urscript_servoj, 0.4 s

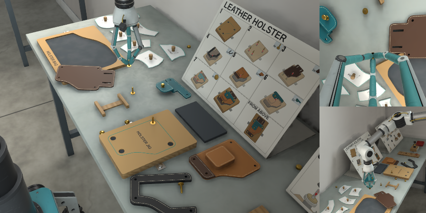R joints 82 -5 -114 58 -85 65 123, 521 163 55, 1 0 -100, -50 86 0, 1, tips 0 -6 200, 6 3 199, -7 4 200. Torso joints 411. Base. Camera 133 -782 704, 36 67 -64, 88 -47 0
servoj([1.4389, -0.0819, -1.9981, 1.0109, -1.4842, 1.1374, 2.1503])
rq_move(253)
set_thumb([0.000, -0.006, 0.200])
set_index([0.006, 0.003, 0.199])
set_middle([-0.007, 0.004, 0.200])
set_torso([0.411])
set_base([0.000, 0.000, 0.0000])

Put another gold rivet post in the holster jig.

servoj([1.4427, -0.0820, -1.9948, 1.0109, -1.4808, 1.1425, 2.1488])
rq_move(255)
set_thumb([0.000, -0.002, 0.198])
set_index([0.001, 0.000, 0.197])
set_middle([0.000, 0.000, 0.197])
